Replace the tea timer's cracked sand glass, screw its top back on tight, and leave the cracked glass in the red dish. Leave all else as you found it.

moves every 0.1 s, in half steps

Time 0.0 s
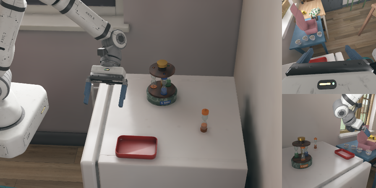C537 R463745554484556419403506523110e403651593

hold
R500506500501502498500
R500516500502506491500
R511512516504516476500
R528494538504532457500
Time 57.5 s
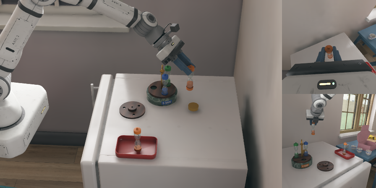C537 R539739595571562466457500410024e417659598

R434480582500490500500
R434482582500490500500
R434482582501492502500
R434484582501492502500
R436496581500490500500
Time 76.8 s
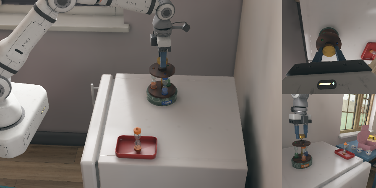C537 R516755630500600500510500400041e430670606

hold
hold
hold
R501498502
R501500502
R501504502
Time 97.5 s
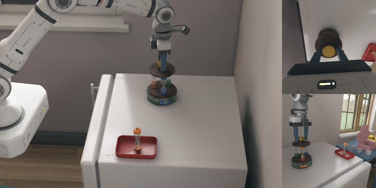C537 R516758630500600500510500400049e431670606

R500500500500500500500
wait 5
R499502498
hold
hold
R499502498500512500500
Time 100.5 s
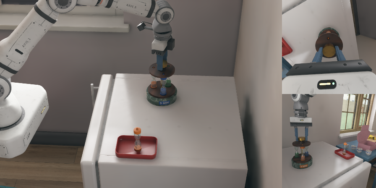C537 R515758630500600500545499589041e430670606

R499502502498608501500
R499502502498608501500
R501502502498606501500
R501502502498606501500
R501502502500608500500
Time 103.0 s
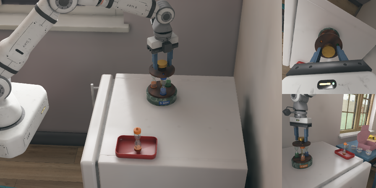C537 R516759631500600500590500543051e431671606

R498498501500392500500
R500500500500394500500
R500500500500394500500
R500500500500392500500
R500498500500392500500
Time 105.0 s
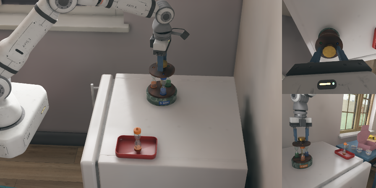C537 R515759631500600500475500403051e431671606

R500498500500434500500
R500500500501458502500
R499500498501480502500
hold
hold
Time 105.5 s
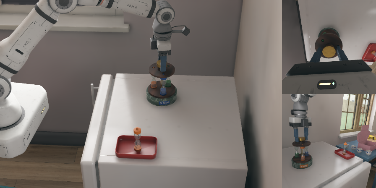C537 R515759630499600500510500401051e431671606

R500500500500500500479
hold
hold
hold
hold
hold
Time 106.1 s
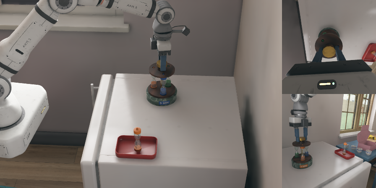C537 R516759630499600500511500401041e431671606

R498500501500516500500
R500502500499538498500
R500504500499568498500
R499508498499594498500
R499510498499606498500
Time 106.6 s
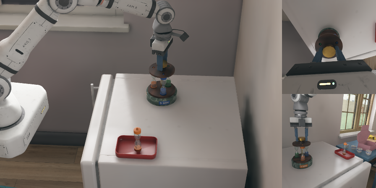C537 R516759630499600500455500411041e431671606

R499512498499604498500
R499512498499578498500
R499512498499552498500
R499514498499538498500
R499514498498536499500
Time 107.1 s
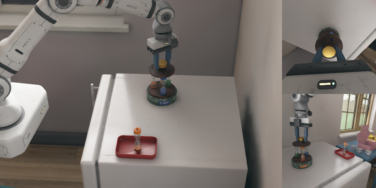C537 R515759630500600501414500449041e431671606

R499514498498536499500
R498516499498536499500
R498516499498544499500
R498518499498552501500
R498518499498554501500
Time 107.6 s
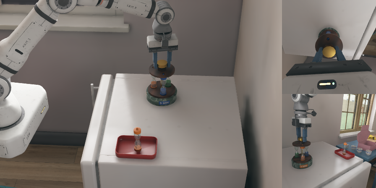C537 R515759630500600501400500491041e431671606

R498518499498556501500
R498520499498556501500
R498520499498556501500
R502500499500498500500
hold
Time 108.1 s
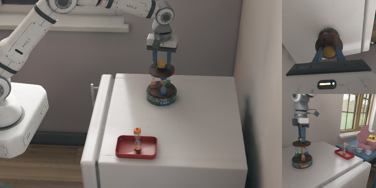C537 R515759630500600501402500521041e431671606

hold
hold
hold
hold
hold
R501510502500502500500
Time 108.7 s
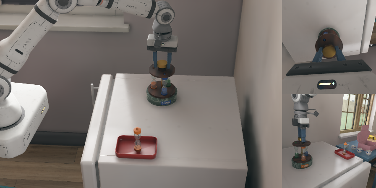C537 R516759630500600501401500515041e431671606

R500516500498506501500
R500518500498516501500
R500518500498522501500
R500518500498518501500
hold
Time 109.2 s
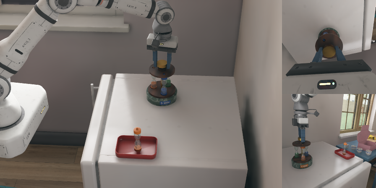C537 R515759630500600501403500524041e431671606

hold
R501510502
R501502502498504501519
hold
R500500500
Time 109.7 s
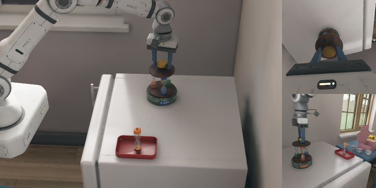C537 R515759630500600500404500527047e431671606

R500500500500500500500
hold
hold
R500498500
R500488500
R498476499
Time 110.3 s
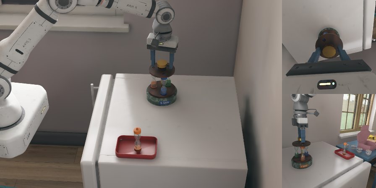C537 R516759630500600500404500527060e431670606

R491462496500500494500
R482452495502500487530
R469458492507500479500
R460470491509500473500
R455478488508500469500
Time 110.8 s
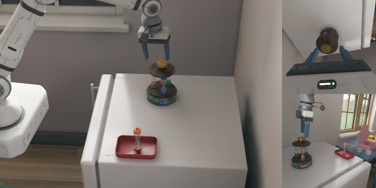C537 R510748629515599505405513527076e417659602

R453478489508500469500
R453480489508500469500
R455482488508500469500
R459490489508500471500
R466496491507500475500
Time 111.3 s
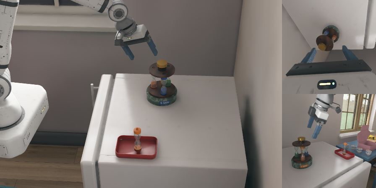C537 R498743626541591511411536529090e393648596

R482494495504500484500
R496488499502500491500
R502490501501500496500
hold
hold
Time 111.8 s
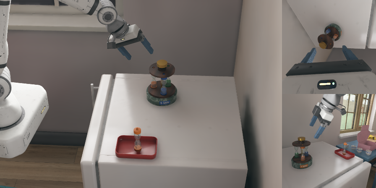C537 R495742625551585514416545531090e387646594

hold
hold
hold
hold
hold
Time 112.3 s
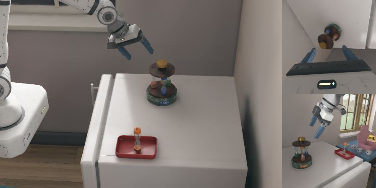C537 R495742625551585514416545531090e387646594

hold
hold
hold
hold
hold
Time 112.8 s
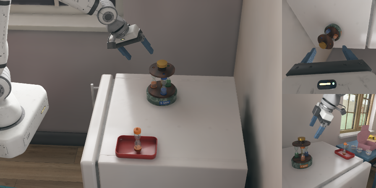C537 R495742625551585514416545531090e387646594

done
